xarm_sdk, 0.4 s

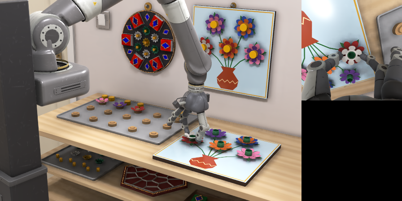R 586 -160 854, 1 4 -100, 25 97 4, 50, tips 0 -38 176, 30 115 165, 0 35 178, -30 115 165. Base. Camera -680 -1134 1527, 69 65 -32, 69 -72 1
arm.set_servo_cartesian([585.8, -160.3, 853.7, 177.7, -0.3, 165.5])
arm.set_gripper_position(280)
arm.move_thumb(0.0, -38.5, 175.8)
arm.move_index(30.3, 115.0, 164.9)
arm.move_middle(0.0, 35.0, 177.9)
arm.move_ring(-30.3, 114.5, 165.0)
base.move(0.0, 0.0, 0.0)

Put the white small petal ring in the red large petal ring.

arm.set_servo_cartesian([585.9, -160.5, 853.9, 177.7, -0.3, 165.5])
arm.set_gripper_position(337)
arm.move_thumb(0.0, -44.4, 175.8)
arm.move_index(30.3, 114.7, 165.1)
arm.move_middle(0.0, 40.4, 178.1)
arm.move_ring(-30.3, 114.2, 165.2)
